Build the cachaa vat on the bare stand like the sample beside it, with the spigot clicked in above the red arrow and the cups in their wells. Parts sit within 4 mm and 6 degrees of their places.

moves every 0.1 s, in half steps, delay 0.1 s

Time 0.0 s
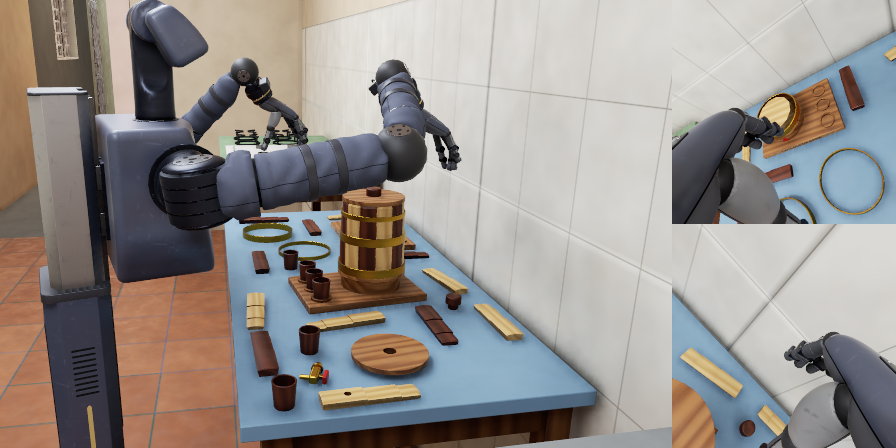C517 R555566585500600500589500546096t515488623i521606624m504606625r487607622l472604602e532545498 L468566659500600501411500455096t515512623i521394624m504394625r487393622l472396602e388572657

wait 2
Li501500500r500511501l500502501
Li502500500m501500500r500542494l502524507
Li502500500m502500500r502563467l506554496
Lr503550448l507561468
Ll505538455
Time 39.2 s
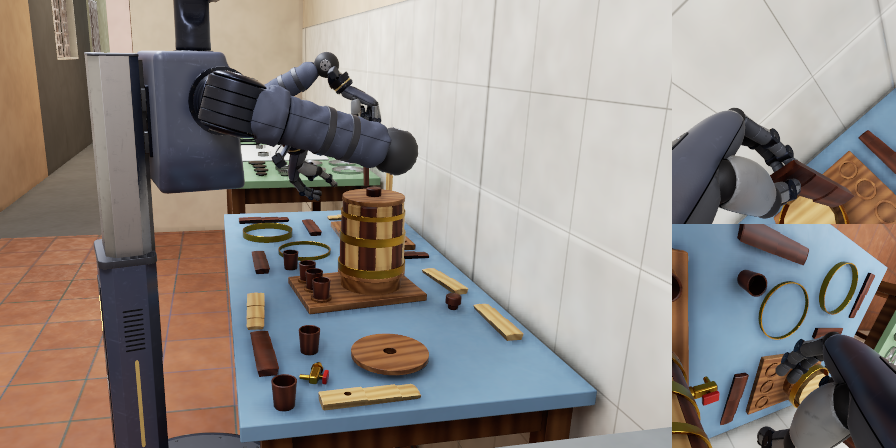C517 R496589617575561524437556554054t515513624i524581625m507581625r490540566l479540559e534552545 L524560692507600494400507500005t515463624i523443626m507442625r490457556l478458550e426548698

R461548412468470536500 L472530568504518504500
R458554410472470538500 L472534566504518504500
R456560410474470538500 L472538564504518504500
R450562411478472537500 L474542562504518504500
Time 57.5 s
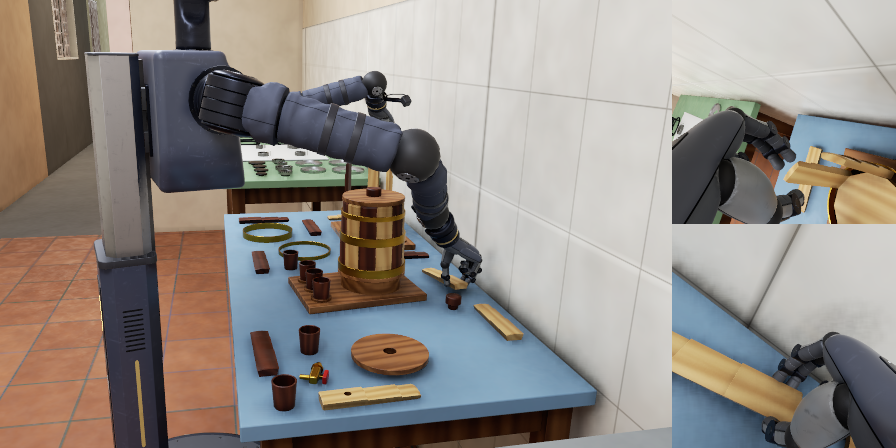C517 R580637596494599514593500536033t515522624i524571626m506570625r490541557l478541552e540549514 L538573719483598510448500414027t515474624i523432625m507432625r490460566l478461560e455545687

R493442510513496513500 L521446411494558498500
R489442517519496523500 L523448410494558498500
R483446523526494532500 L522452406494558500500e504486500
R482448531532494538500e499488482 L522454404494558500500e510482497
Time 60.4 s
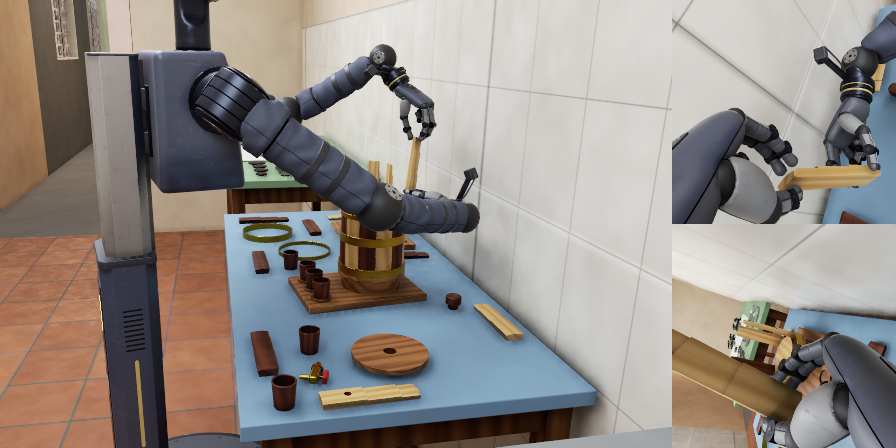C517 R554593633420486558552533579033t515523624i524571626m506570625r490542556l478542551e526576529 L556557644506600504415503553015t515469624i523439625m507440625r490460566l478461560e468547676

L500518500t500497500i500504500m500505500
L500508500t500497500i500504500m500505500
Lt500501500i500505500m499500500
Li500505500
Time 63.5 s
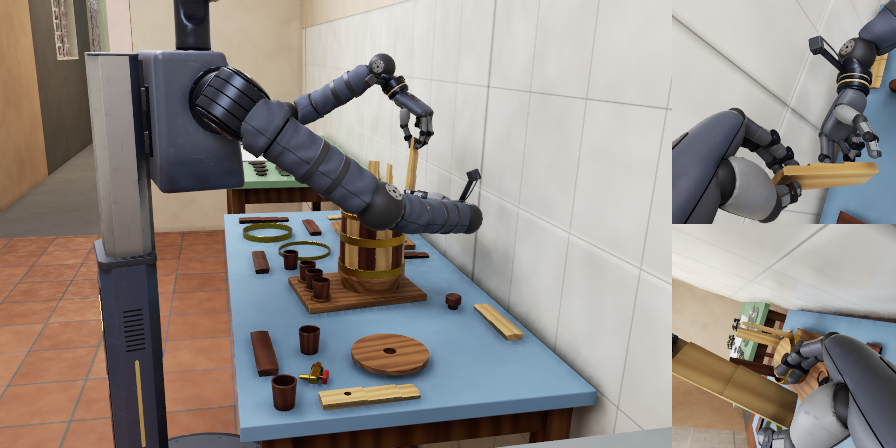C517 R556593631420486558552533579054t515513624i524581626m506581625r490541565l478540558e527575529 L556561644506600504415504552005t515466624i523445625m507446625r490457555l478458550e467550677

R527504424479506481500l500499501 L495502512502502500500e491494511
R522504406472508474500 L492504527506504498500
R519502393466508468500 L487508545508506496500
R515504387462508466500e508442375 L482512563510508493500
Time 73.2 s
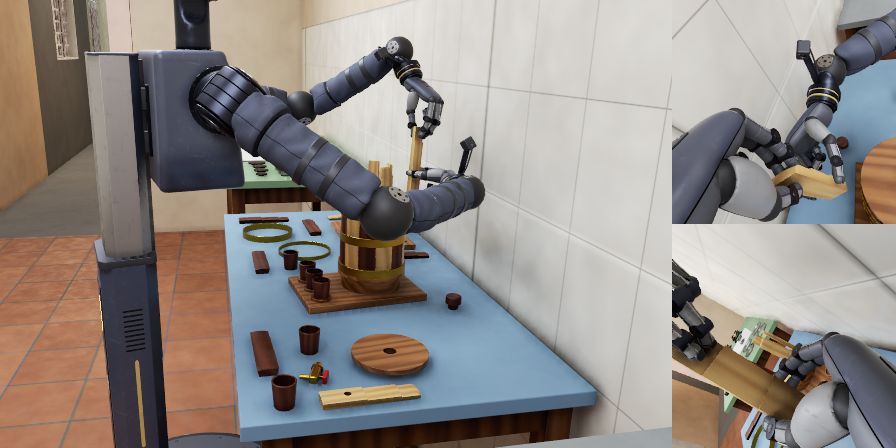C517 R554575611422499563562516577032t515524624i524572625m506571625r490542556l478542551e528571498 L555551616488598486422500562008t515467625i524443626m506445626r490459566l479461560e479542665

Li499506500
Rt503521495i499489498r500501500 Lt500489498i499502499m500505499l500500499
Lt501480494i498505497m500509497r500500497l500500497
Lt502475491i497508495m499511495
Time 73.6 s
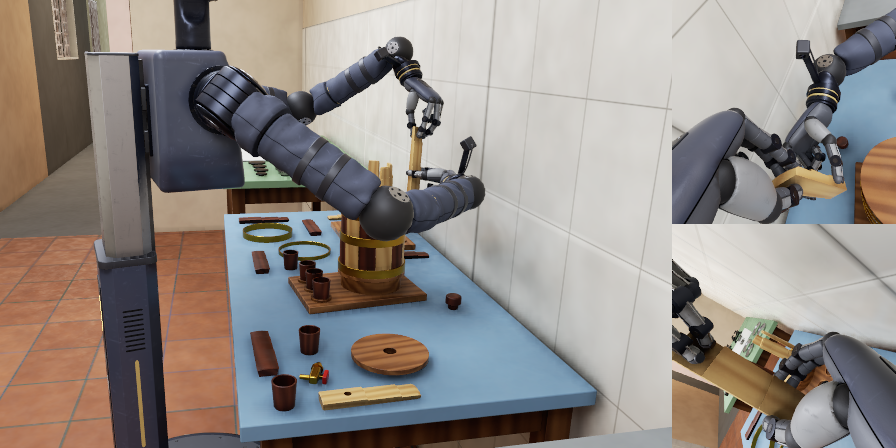C517 R554575611422499563562516577032t515524624i524572625m506571625r490543556l478542551e528571498 L555551616488598486422500562007t515467625i524446626m506445625r490459566l479461559e479542665

Lt503478492i497510495r500500497l501500497
Li498511495m499512494r500500497l501499498
Li498511496l501499498
Lt503478492m499511495r500500497l500500498
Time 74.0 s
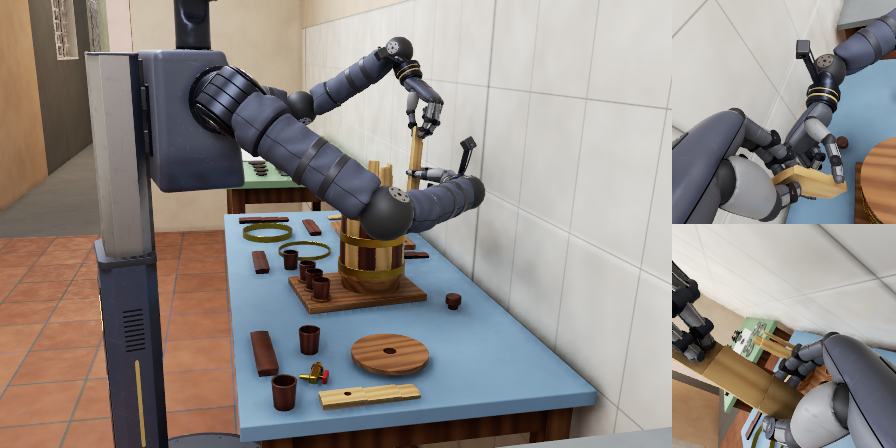C517 R554575611422499563562516577032t516524625i524571625m506571625r490543556l478542551e528571498 L555551616488598486422500562005t515466624i524446625m507446625r490459561l479460555e479542665

hold
Lr500499497l500500498
Rt502516496i499492498m500492498
Rt501506499i500497499m500497499
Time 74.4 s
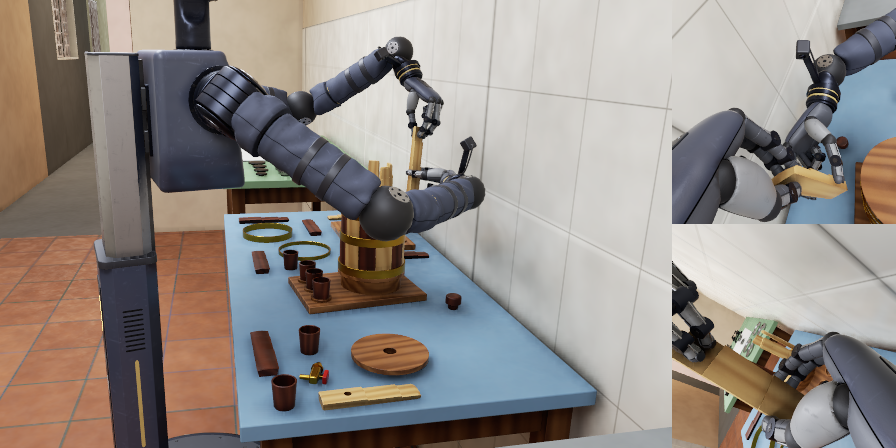C517 R554575611422499563562516577032t516524625i524571625m506571625r490543556l478542551e528571498 L555551616488598486422500562005t515466624i523446625m505446625r490459558l479460553e479542665

Rt500499500i500501500m500501500 Lr499499498l500499499
Rt500498500i500502500m500502500
Rt500497500i500503500m500503500
Rt500496500i500504500m500504500 Lr500499499l500499499
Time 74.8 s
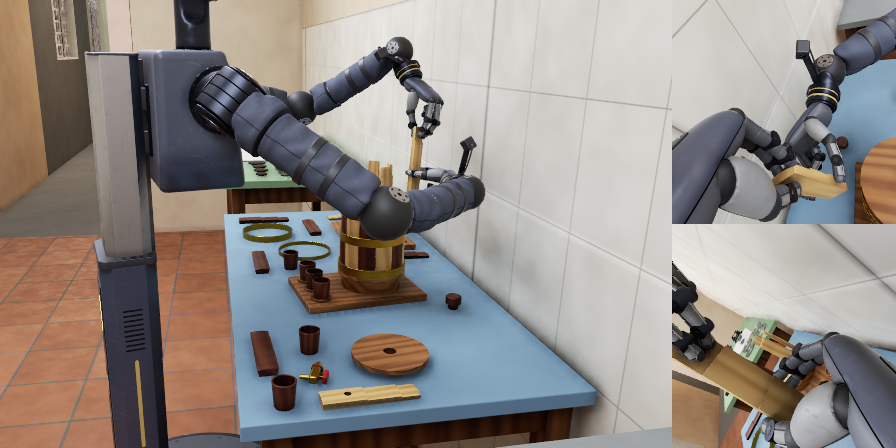C517 R554575611422499563562516577037t516521625i524574625m507573625r490543556l478542551e528571498 L555551616488598486422500562005t515466624i523446625m505446625r490458557l478459552e479542665

Rt500490500i500509500m500509500r500498503l500499504
Rt500492500i500506500m500507500r500499503l500499503
Rr500498507l501498505
Rr500500504l500500503
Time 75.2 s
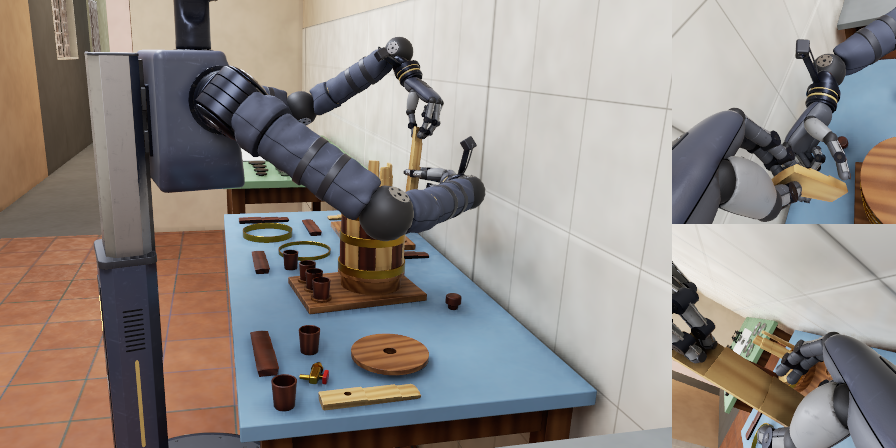C517 R554575611422499563562516577053t515513625i524581625m507581625r490542559l478541554e528571498 L555551616488598486422500562005t515466624i523445626m505446625r490457556l478458551e479542665

Rr500500504l500500503
R500500498r500500502l500500503
R504498496r500500502l500500502
R509498489l501500501
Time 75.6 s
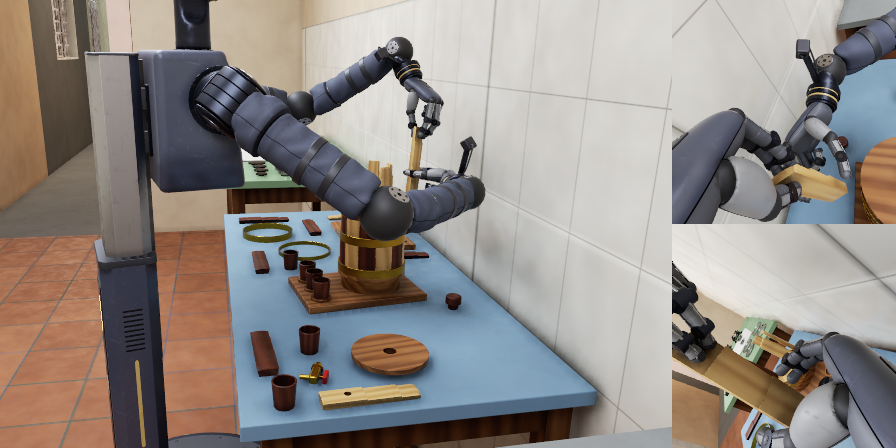C517 R554575611422499563562516577054t515512625i524581625m507581625r490541564l478540558e528571498 L555551616488598486422500562005t515466624i523445626m505446625r490457556l478458551e479542665

R515498481500498498500r500499501l501500501
R510492465500496492500r500499501e503486480 L500498500500498500500
R501484450499494486500r500499501l500499501e502478462 L496498502500496500500
R480474433499490476500 L485490509500490502500
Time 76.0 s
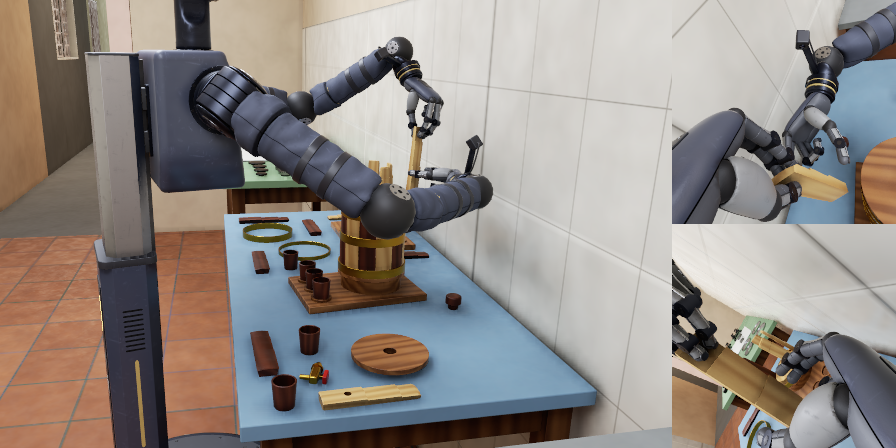C517 R556574605421502562561514578054t515512625i524581625m507581625r490540565l479540559e528570496 L555551616488598486421500562005t515466624i523445626m505446625r490457556l478458551e479542665

R461466420498488468500 L469482518500482502500t502479492m500511494
R444458411498484460500 L448468531502470502500
R434456410497478456500 L431458544502458504500
R431456414499474454500e475448423 L421448555502450504500
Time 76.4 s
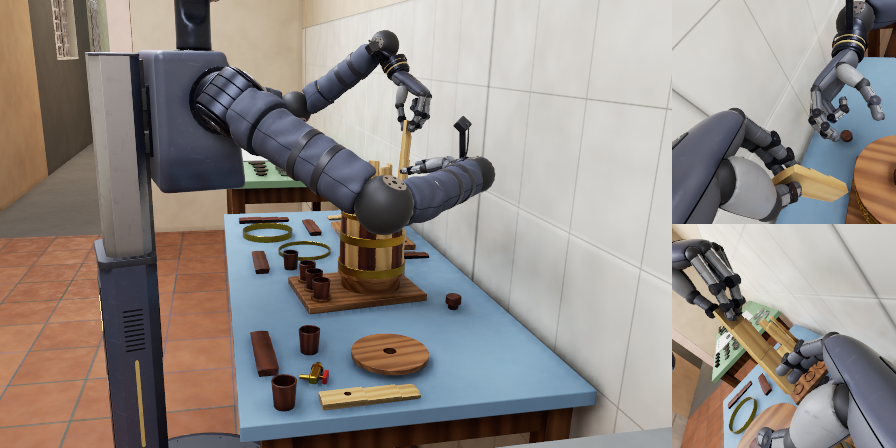C517 R548567587419523554555500583054t515512625i524581625m507581625r490540566l478539560e525563481 L547546621490598485412498547005t515466624i523445626m506446625r490457556l478458551e474542671

R433460416499472452500 L418444561502444506500
R437462420499470452500 L418440565502442506500
R439466426501468454500 L420438569502442506500e443444552
R442474431501466456500 L426436573502442508500e431420556
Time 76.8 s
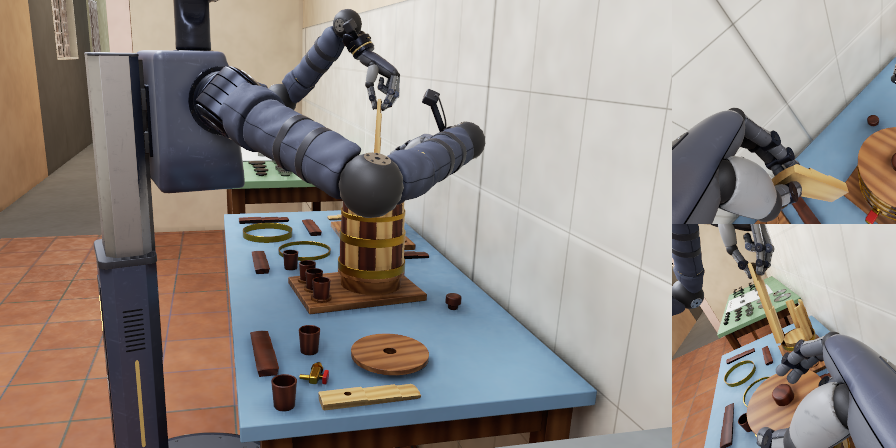C517 R534560569423552537535485593054t515512625i524581625m507581625r490540566l478539560e519552465 L529534634494598483400495507005t515466624i523445626m506446625r490457556l478458551e463538683

R442480435503464456500 L431438578502442508500e419402551
R444484441503462458500 L437442584502442506500e412404541
R449490445504462460500 L445446590502442506500e416414529
R451500449504460462500 L456458597502444506500e421428519
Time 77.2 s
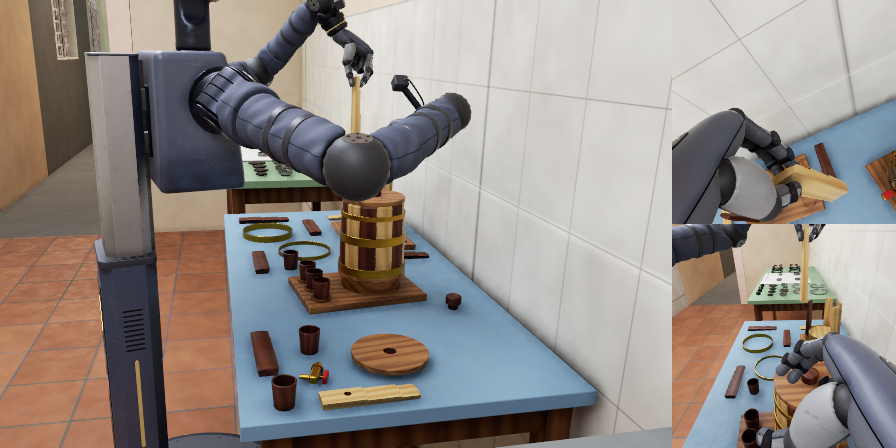C517 R522557555437575520503476597054t515512625i524581625m507581625r490540566l478539560e514544457 L515521651497598482407491465005t515466624i523445626m506446625r490457556l478458551e446520694

R451506453506458464500 L468472604502444506500e433448512
R453514457506456466500 L483494609504442506500e446464507
R453520459506456468500 L495514611504442508500e468482504
R453528459506454470500 L505534608504442506500e488500503
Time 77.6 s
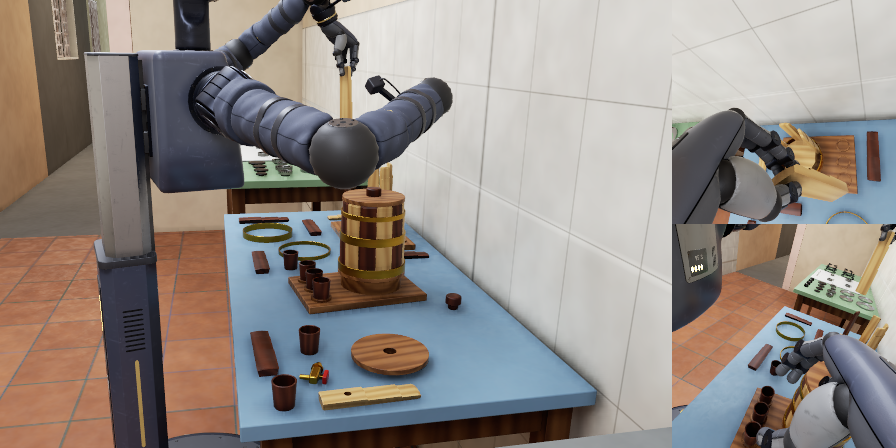C517 R512559544455589507467476591054t515512625i524581625m507581625r490540566l478539560e509538452 L509518674500599484431488429005t515466624i523445626m506446625r490457556l478458551e431508697

R454536461508452471500 L512552601504442506500
R454546463510452473500 L520566595504442506500
R452554463510452473500 L523578587504442506500t501479492i498510496m499512493
R450564463509450477500 L523586579504442506500
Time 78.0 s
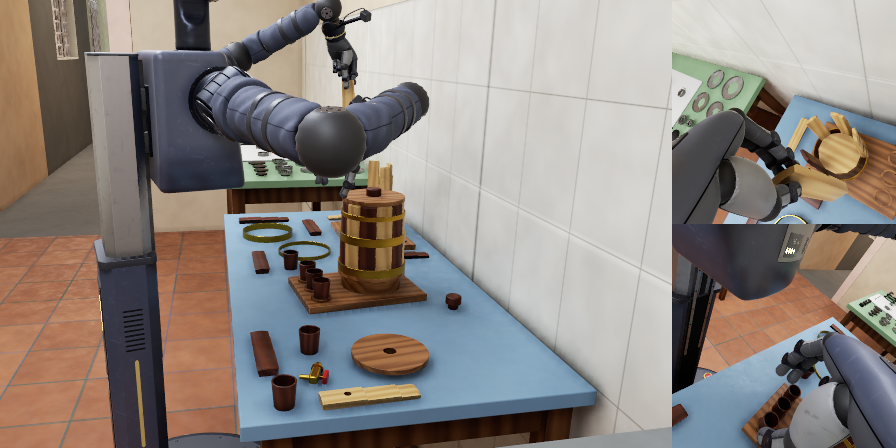C517 R502570534477597501429483569054t515512625i524581625m507581625r490540566l478539560e503532447 L512531698503599486473488405005t515466624i523445626m507446625r490457556l478458551e431511698

R450572463509448479500 L525590575504444506500
R450580461511448481500 L524594571504444506500e542526491
R448588461513450483500 L524598567504442504500e549524487
R446594461513450485500 L524600565504442504500
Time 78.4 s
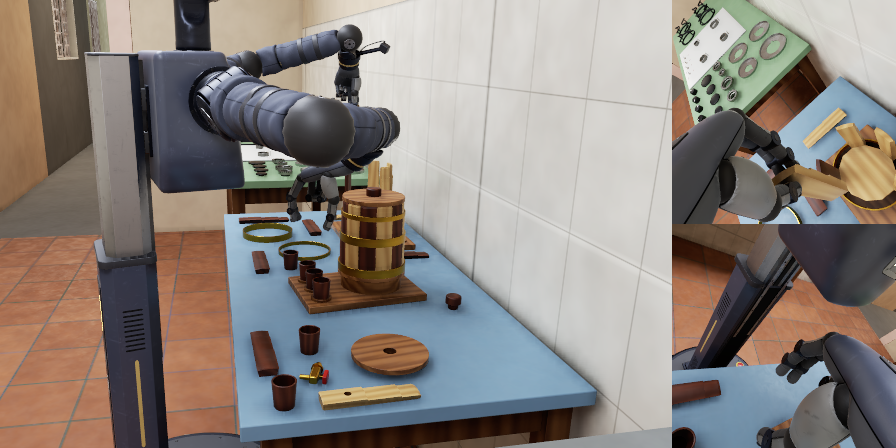C517 R493585527489599502409489540054t515512625i524581625m507581625r490540566l478539560e501530446 L516548712504599489510489401005t515466624i523445626m507446625r490457556l478458551e437516697

R450598463511452487500 L522600561504442506500
R452604463511454491500 L522600557504444506500
R450606463512456493500 L519598553502448504500
R448602465510458493500 L507582542502456504500
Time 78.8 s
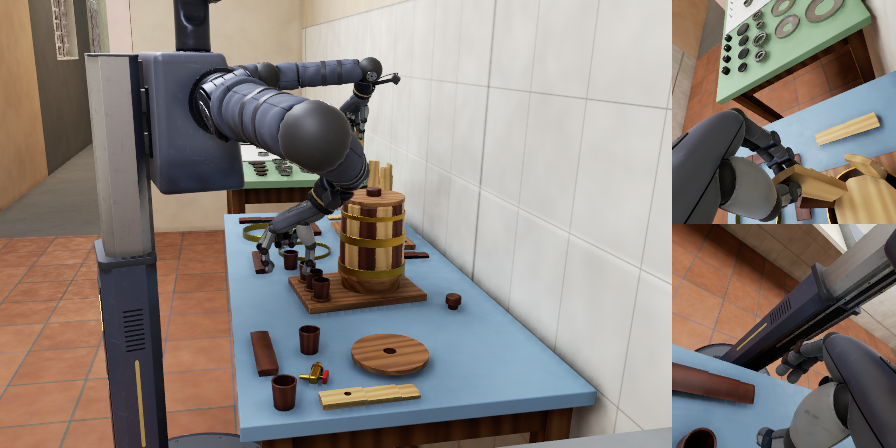C517 R482607519495600508400495506054t515512625i524581625m507581625r490540566l478539560e500532445 L521570725503600493550493414005t515466624i523445626m507446625r490457556l478458551e450523692

R452596467510462493500 L494564528502466502500
R462584472508470496500 L483542515502478502500
R473568480506480496500 L478524507502490500500
R483544491502488498500 L480510501
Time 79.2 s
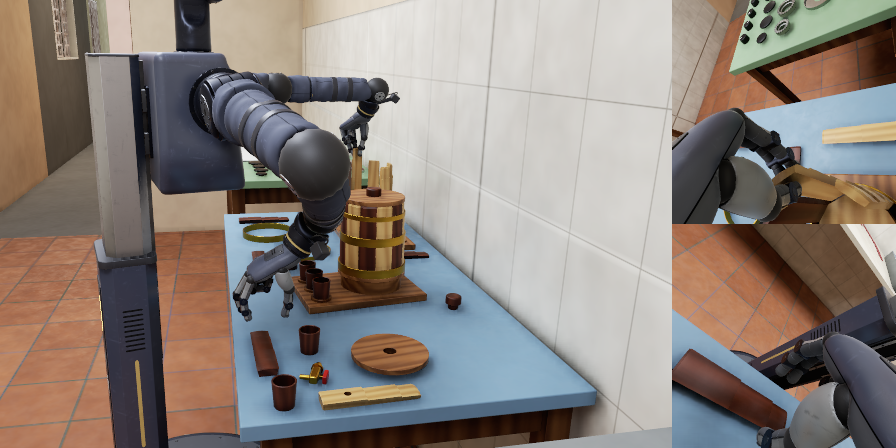C517 R473626513496599514402499480054t515512625i524581625m507581625r490540566l478539560e499541446 L519582731503600495568495427005t515466624i523445626m507446625r490457556l478458551e459530687

R494526496 L486504499500500500500
R500512498 L494502498
R500502498500500500500
hold
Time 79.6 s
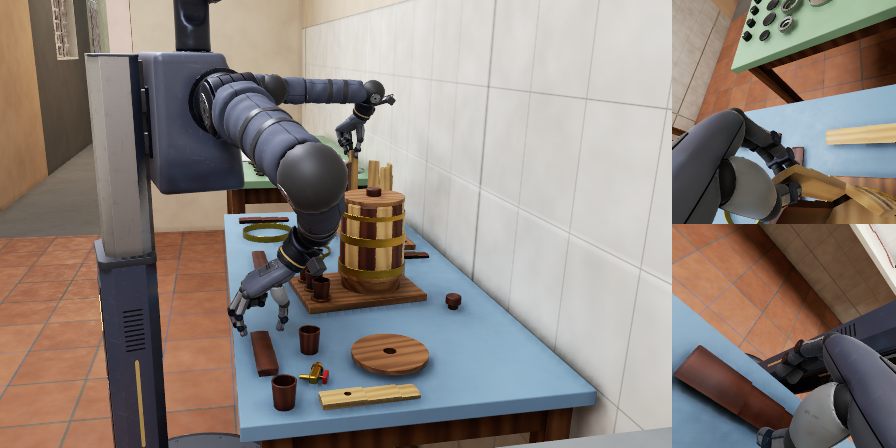C517 R471632512496599514403500477054t515512625i524581625m507581625r490540566l478539560e499546447 L516583731503600496569495427005t515466624i523445626m507446625r490457556l478458551e456531689

R500500500
Rt500504500i500496500m500496500
R500506502i500498500m500498500 L500502496502502500500
R500514502t500511499i500495500m500495499r500500498l501500498 L499504490502504502500m498513493
R500524500t500502500i500499500m500499500r500500501l501500500 L499508488502504502500e492498502
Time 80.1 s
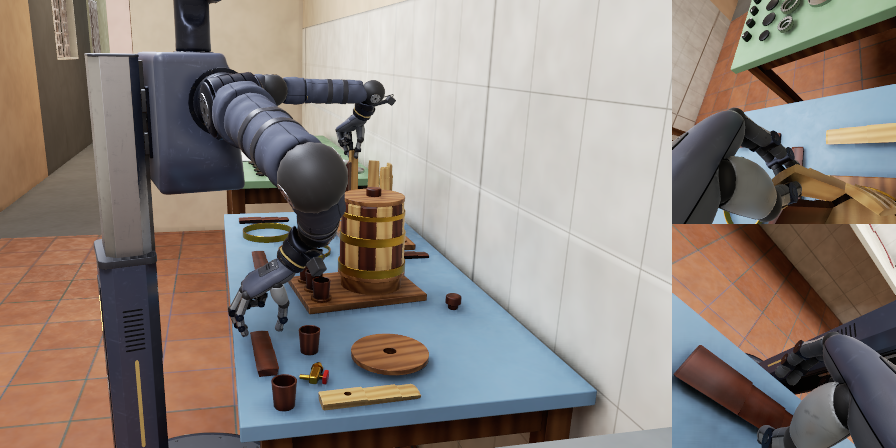C517 R471632512496599514403500477049t516515625i524579625m507579625r490540566l478539560e499546447 L517583731503600496568495427005t515466624i523445626m507446625r490457556l478458551e456531689

R500530500t500509498i500494499m500494499r500500499l500500499 L501510490e494498500
R500532500502500500500t499497500i500501500m500500501r500500501l500500501 L504510492
R500530500i500501500 L506508492i499509496
R500522500 L506504492
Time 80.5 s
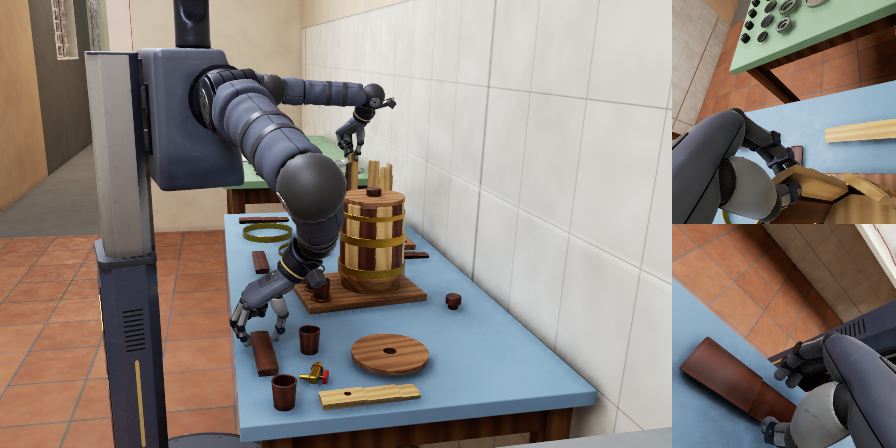C517 R471638512496599515403500477038t515522624i524575625m507575625r490540565l479539559e498550448 L517585729502600497567496426005t515466624i523445626m508446625r490457556l478458551e455532689

R500516500m500501500 L504506494
Rt500499500 L500510498i498508497
L498516502
L496520504
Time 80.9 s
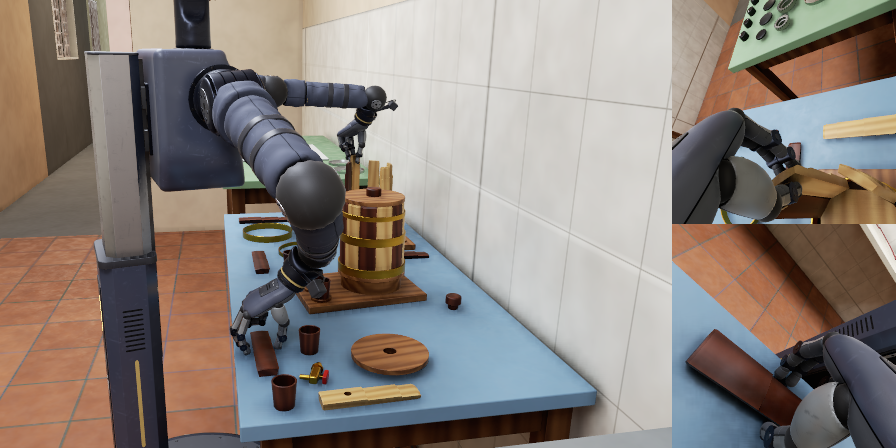C517 R471642512496599515403500477045t515517624i524577625m507577626r490540566l479539559e498552449 L518587728502600497567496426005t515466624i524446625m508446625r490457556l478458551e456532689

L498520504
L498516502
L500510500
Lt502479492i498508497m497514492
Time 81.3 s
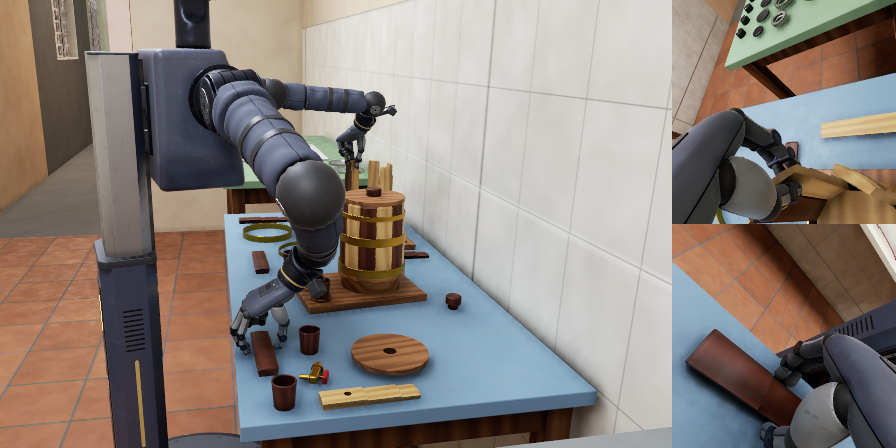C517 R471642512497599515403500477045t515517624i524577625m507577626r490540566l479539559e498552448 L517591728502600497567496426005t515466624i524446625m508446625r490457556l478458551e456534689

hold
hold
Rt500505500i500496500m500494500 L498500500t500489497i499504499m499507497
Lt499500500i500501500m501500500
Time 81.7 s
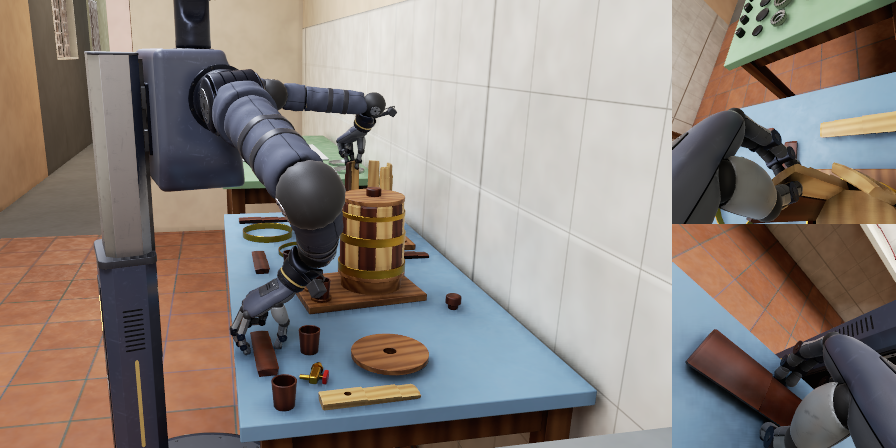C517 R471641512497599515403500477045t515517624i524577625m507577626r490540566l479539559e498552448 L517591728502600497567496426005t516466624i524445625m507446625r490457556l478458551e456535689

Rt500505500i500496500m500494500 Lt500502500i500499500m500499500
Rt500504500i500496500m500494500 Lt500502500i500497500m500497500
Rt500499500i500496500m500499499 Lt500503500i500496500m500496500
Ri500496500m500500499 Lt500507500i500491500m500490500r500501502l500501501
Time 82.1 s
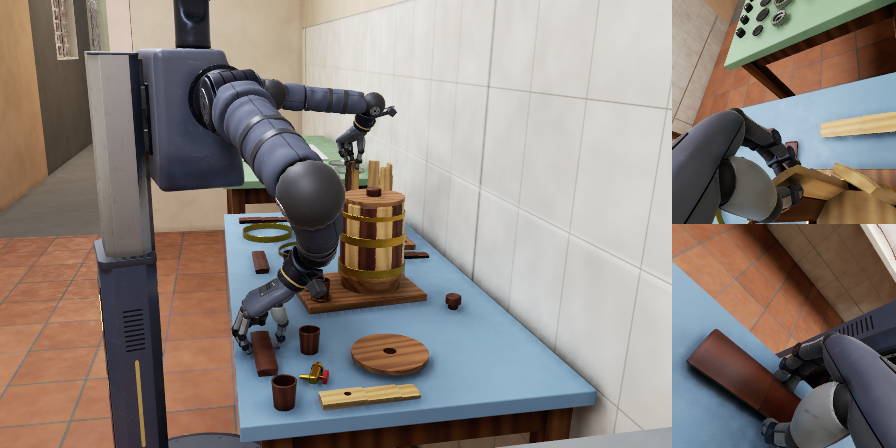C517 R471641512497599515403500477036t515521624i524572625m507571626r490540566l479539559e498552448 L517591728502600497567496426010t516469625i525444626m508444625r490457556l478458551e456535689

Rt500505499i500499500m500496499 Li500490500m500489500r500503503l500500503
Rt501515497i499497499m499492498r500500498l500500498 Lt499503500i499492500m499492500r500502506l500501503
Rt502522495i499493498m499489497r500500497 Lr500501504l501502506
Rt502523494i499491498m499489496r500500497l501500497 Lm499499500r500500503
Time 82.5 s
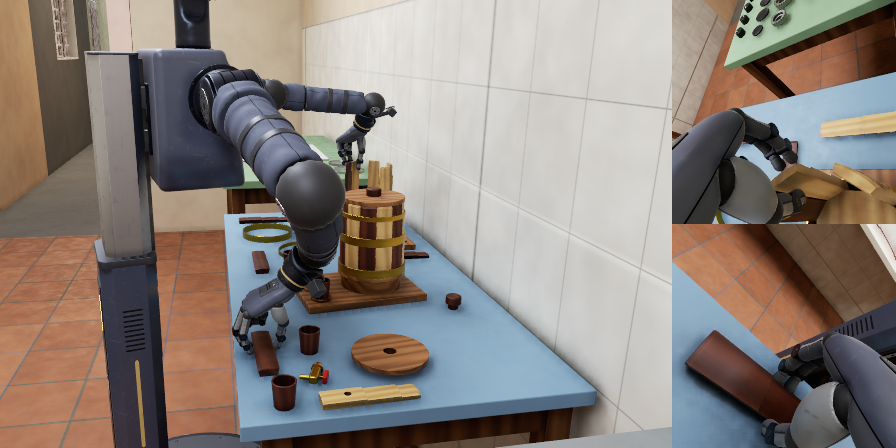C517 R471641512497599515403500477034t515521624i524570625m507570625r490540565l479539559e498552448 L517591728502600497567496426026t516475625i524433626m507433625r490460559l478459554e456535689

Rm500488496r500500497 Lr500500502l500500503
Rr500500497l501501497 Lr500500502l500500502
Rt501521495r500500497 Lr500500502
Rr500500497l500500498 Lr500500502
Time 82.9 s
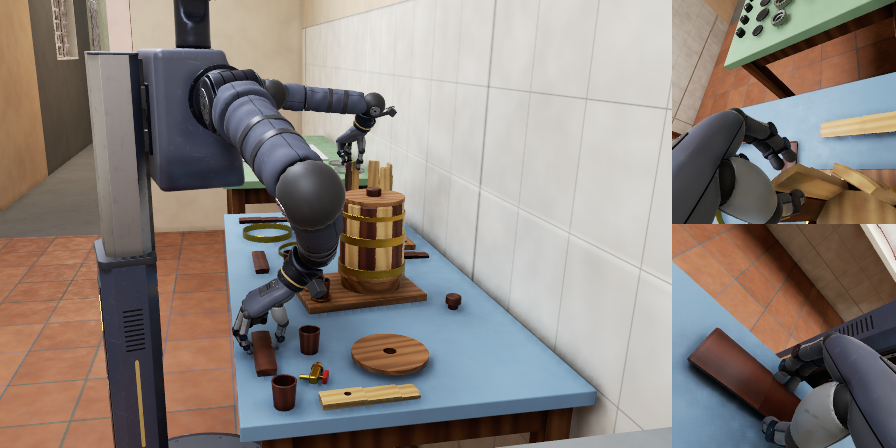C517 R471642512497599515403500477033t515522624i523570625m506570625r490540561l479539556e498552448 L517591728502600497567496426027t515474625i524432626m506432625r490460563l478460558e456535689

Rr500501497l500500498 L500498500r500500502
L500494500
L500484498502502500500
Rr499501498l500501499 L500472496
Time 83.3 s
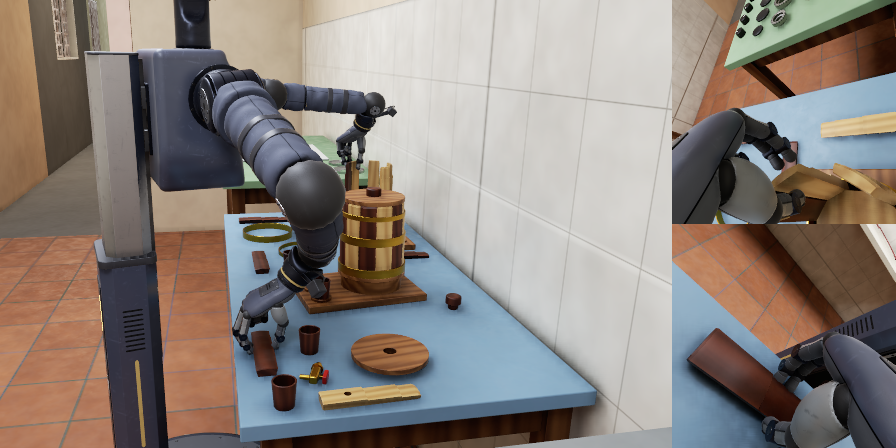C517 R471642512497599515403500477033t515522624i524570625m507570625r491541558l479540553e498552448 L517591728502600497567496426027t515474625i524432626m506432625r490460566l478461559e456535689

R500498500 L497458486500502500500
R500494500 L492448468498506500500
R500486500r500502499l500501499 L487442445496512500500e469468522
R498474500 L485438423494516498500
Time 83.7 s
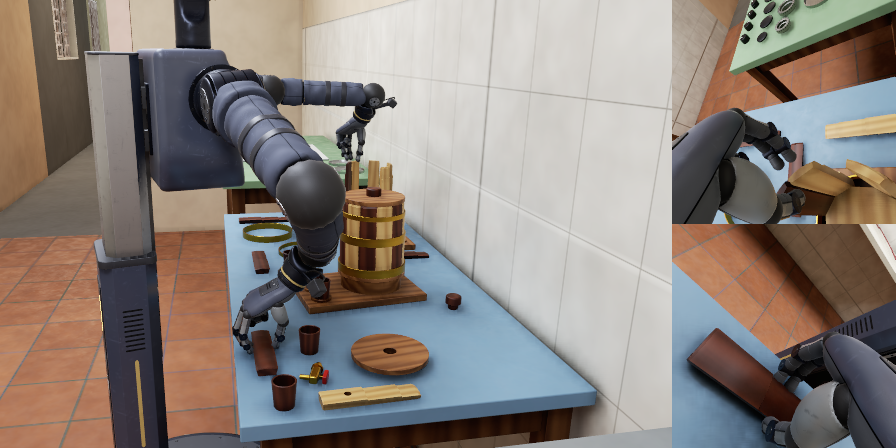C517 R471641512496599515403500477033t515522624i524570625m507570625r490541556l478541552e498552448 L516583725502600497565496424027t515474625i524432626m506432625r490460566l478461559e453531691

R502460504502500500500 L482438405494518498500e465442516
R511446511508502502500 L481440393494520498500e474418508
R522442529516504501500 L481446387492522500500e482410497
R535440546524504503500 L485450385492522500500e493416486
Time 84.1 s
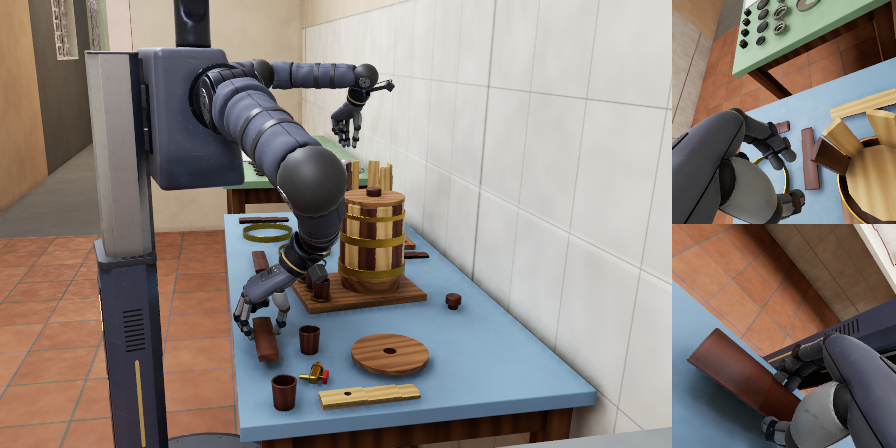C517 R472633514496598517403500477033t515522624i524570625m507570625r490543556l478542551e499546447 L513570706503600494554493416027t515474625i524432626m506432625r490460566l478461559e445519694

R548438563532506504500 L489448384492520500500e499408478
R555440577540508504500 L489454382492520500500e504406468
R555438583544510503500 L489456380492522500500e508412461
R553436585544510505500 L489458378492522498500e511422457
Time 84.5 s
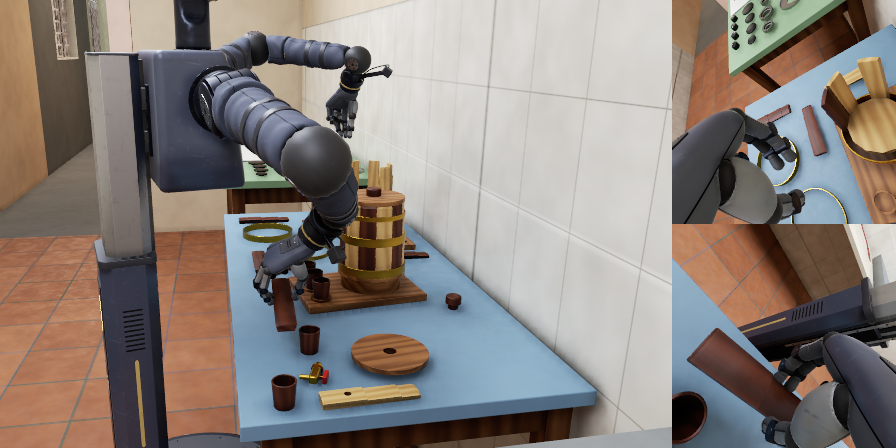C517 R481620527495592539402503482033t515522624i524570625m507570625r490543556l478542551e500540446 L510559681502599489540489409027t515474625i524432626m506432625r490460566l478461559e444500690

R551436587544510505500 L491460378492522498500e518442459
R546434589546510503500 L493464378492522500500e521448455
R540432590546510503500 L493468378492522500500e525446448
R536432590544510503500 L492470376492520498500e527454448
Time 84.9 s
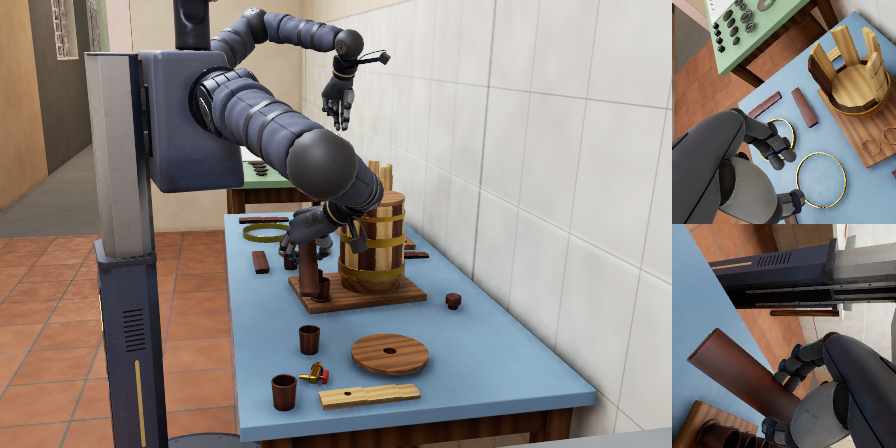C517 R492605547496574567401504490033t515522624i524570625m507570625r490543556l478542551e502542448 L508551655500599484525484404027t515474625i524432626m506432625r490460566l478461559e448486681

R530430590544510503500 L490474374492520498500e533466448
R524428591546508503500 L490476376492522498500e535474446
R518428593546508505500e520554535 L491482380492522498500e537476444
R512430593544510505500 L489488382492520498500
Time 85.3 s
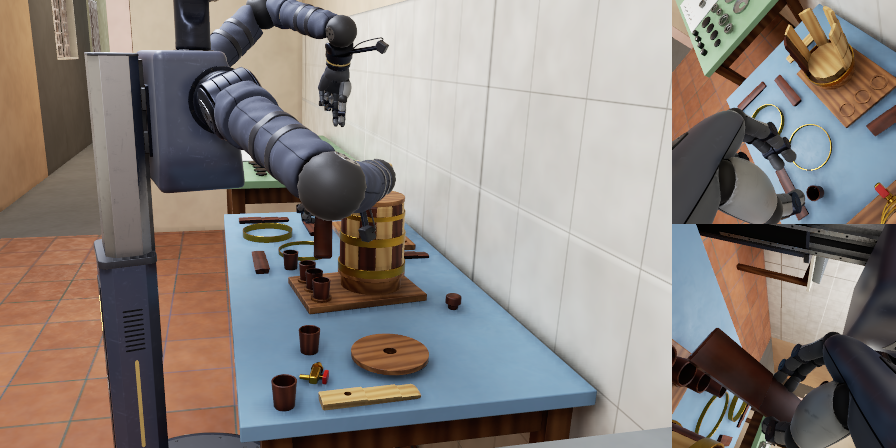C517 R499589568500548588400503498033t515522624i524570625m507570625r490543556l478542551e506551453 L506545628499598479510480403027t515474625i524432626m506432625r490460566l478461559e454478669

R507438588540510504500 L488496397494518500500
R505448578536508504500e505578552 L489504419496514500500
R506462562530506502500e497574548 L493508444496508500500
R505478544520504501500 L496510470496504500500
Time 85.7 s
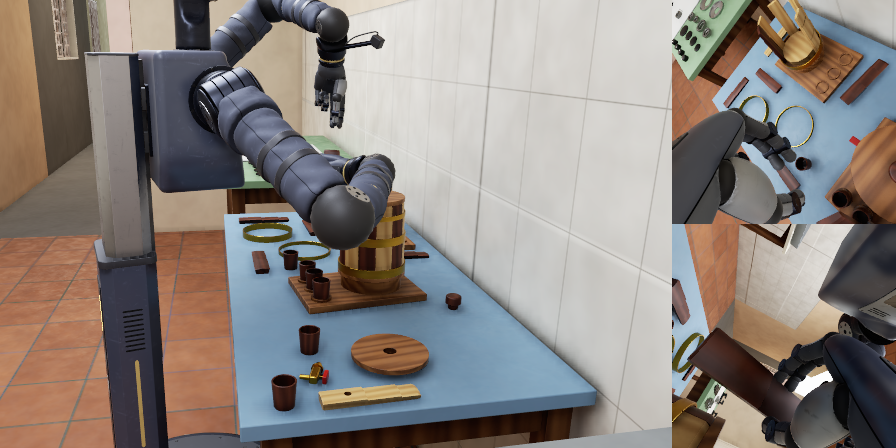C517 R501574587504520598400498504033t515522624i524570625m507570625r490543556l478542551e509566463 L504544606496597477497476403027t515474625i524432626m506432625r490460566l478461559e462475658

R504490526512504501500 L499508490498502500500
L500504498
hold
R498500498
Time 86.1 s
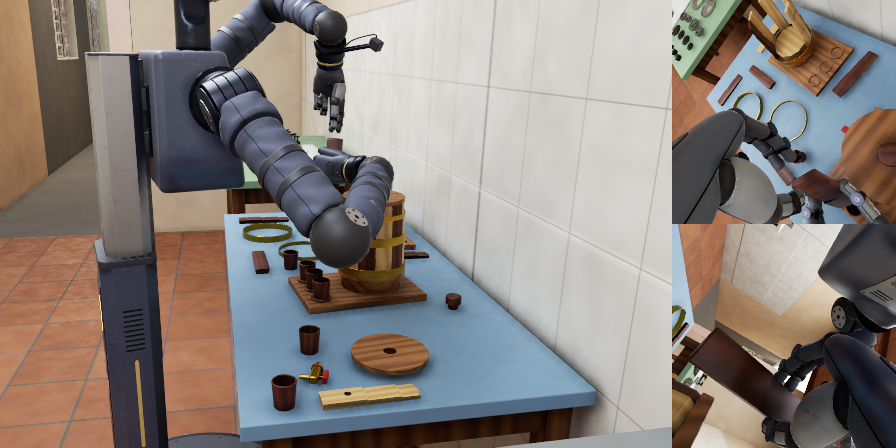C517 R502571593507510599400497507033t515522624i524570625m507570625r490543556l478542551e508573468 L503546602495597475495475403027t515474625i524432626m506432625r490460566l478461559e464475656

hold
Rt500521495 L500504500t500493500i500506500m500505500
L500510500498502500500
L502518498t500494500i500507500m500505500
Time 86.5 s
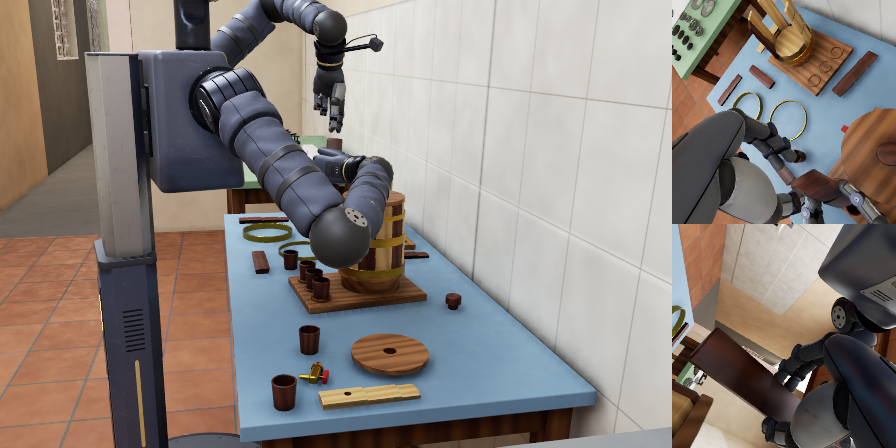C517 R502571593507510599400497507033t515522624i524570625m507570625r490543556l478542551e508573468 L503546602495597475495475403025t515473625i524433626m506433625r490460566l478461559e464475656

L502528496498504502500t500494500i500507500m500505500
L502534492t500494500i500507500m500505500
L500536492498502502500t500494499i500507499m500505500
L500530492i500506499m500505500
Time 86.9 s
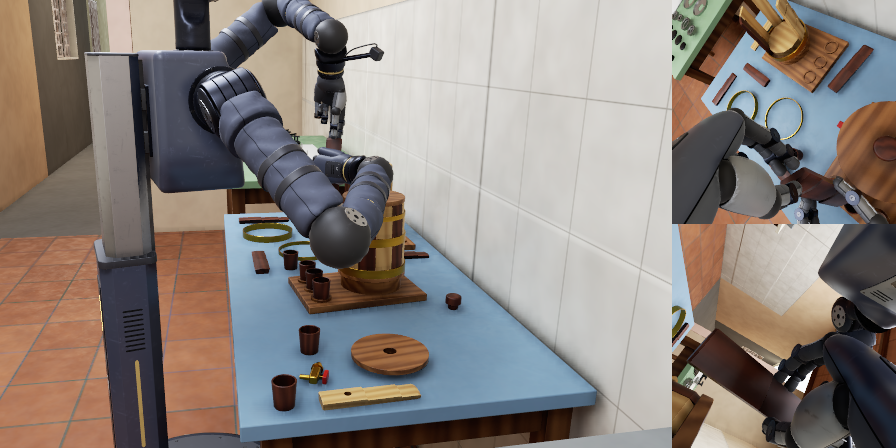C517 R502571593507510599400497507033t514522624i524570625m507570625r490543556l478542551e508573468 L503552601494596474493474404008t515465625i524442626m506440625r490460566l478461559e466478656

L498522494i499504499m500501500
L498514496t501488496i498507498m500503498r500500499l501500499
Lt502479493i497510496m499506496r500500497l501500497
Lt503475491i497513495m499509495
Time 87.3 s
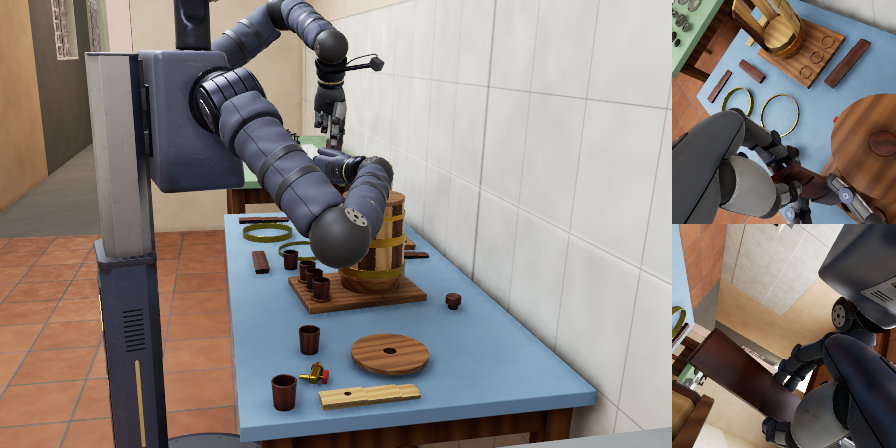C517 R502571593507510599400497507033t515522624i524570625m507570625r490543556l478542551e508573468 L503556600493596473493473404007t515465625i524443626m507442626r490460566l478461559e469480655

Lr500500497
Lt503477491r500500497l501500498
Ll501499498
Lr500500497l500499498
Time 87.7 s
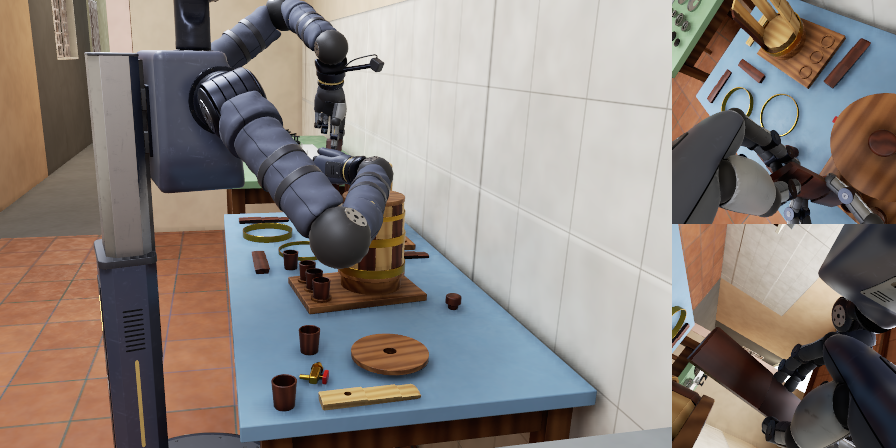C517 R502571593507510599400497507033t515522624i524570625m507570625r490543556l478542551e508573468 L503556600493596473493473404005t515463625i524443626m506442625r490460562l479461556e469480655

Rt500510498i500496499m500493498
Rt500499500i500499500m500499500e496506504 Li497514494r500499497l500500498
Rt500499500i500501500m500501500
Rt500498500i500503500m500503500 Ll500499498
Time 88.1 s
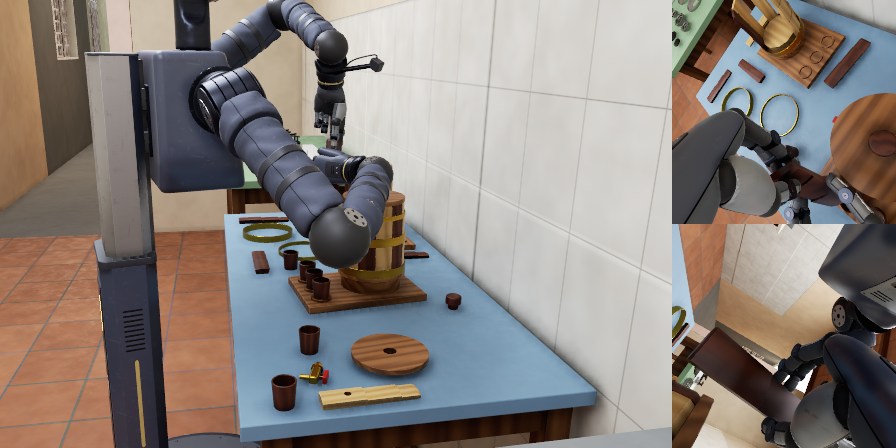C517 R502571593507510599400497507034t515521624i524570625m507571626r490543556l478542551e508573468 L503556600493596473493473404005t515463625i524443626m506442625r490460559l479460554e469480655

Rt500497500i500504500m500504500
Rt500493500i500508500m500509500r500499502l500499501 Li498513495r500499499
Rt500493500i500508500m499508500r500497503l500500503
Rr500498506l500499503
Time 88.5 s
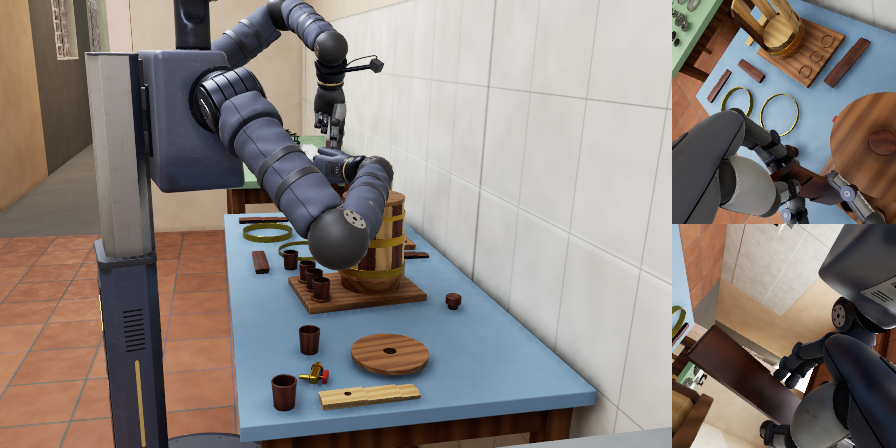C517 R502571593507510599400497507043t515517624i524575625m507576626r490543556l478541551e508574468 L503557600493596473493473404005t514463625i524443626m506442625r490459557l478459552e469480655

Rr500499504l501498506 Lm499510495r499499499l500499499
hold
Rr500500502
R500500498r500500502l500500502e494510502
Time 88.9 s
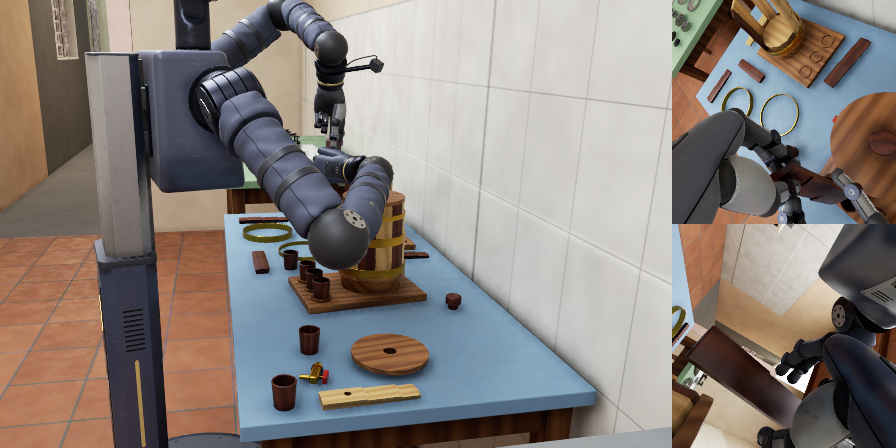C517 R502571593507510599400497507054t515513624i524581625m506581626r490541562l478539557e508574468 L503557600493596473493473404005t514463625i524443626m506442625r490458556l478458551e469480655

R499498490r500500502e488510497
R499498482r500500502e483504487
R506500468498500498500r500500502e475498478
R517502453496500498500r500500502e464498470
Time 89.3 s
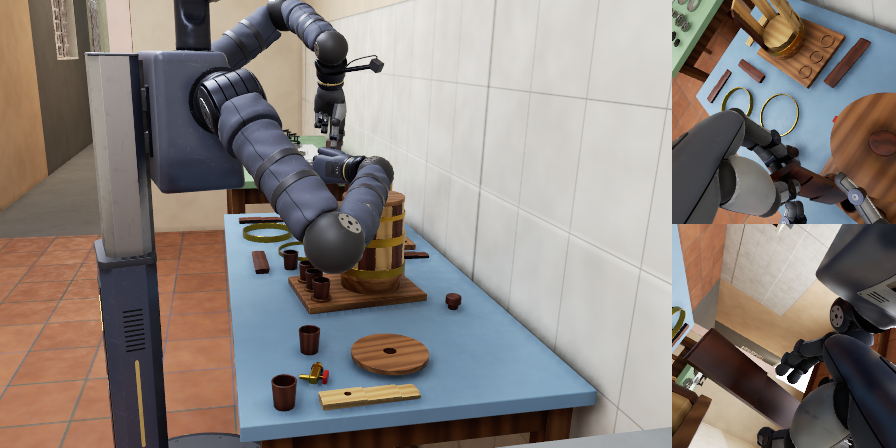C517 R502570591507510599400497507054t515512624i524581625m506581626r490540564l478539559e506575467 L503557600493596473493473404005t514463625i524443626m506442625r490458556l478458551e469480655

R532508438494502500500e456498467 L498498508
R552516429490506501500e454500469 L495496520502498500500
R563522422484508501500e452506475 L492494541504496500500
R569528416480510503500e462490470 L490494563506494500500
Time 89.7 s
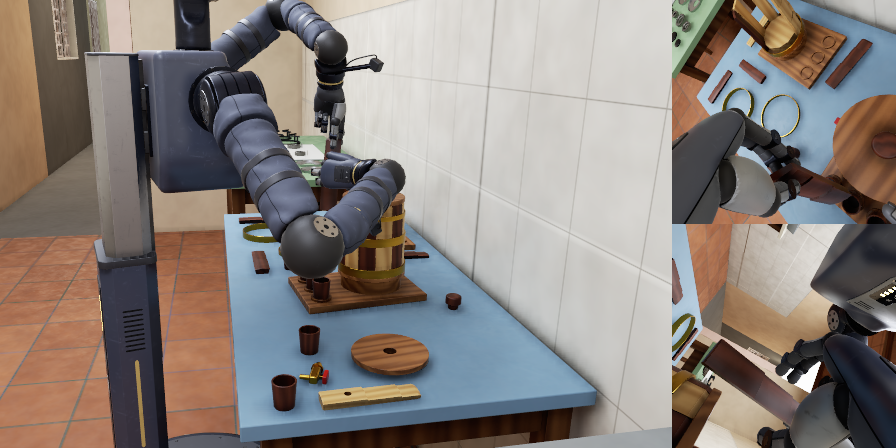C517 R509572578509515599400498509054t515512624i524581625m506581626r490540566l478539559e497575460 L503556602493596474493473404005t514463625i524443626m506442625r490458556l478458551e468480656

R567532410476514505500e466480466 L491494581506494500500
R560534404472516506500e466470462 L492494595508492500500
R550536401469520510500 L496494602508492500500
R540538397467524512500 L500498602508490500500
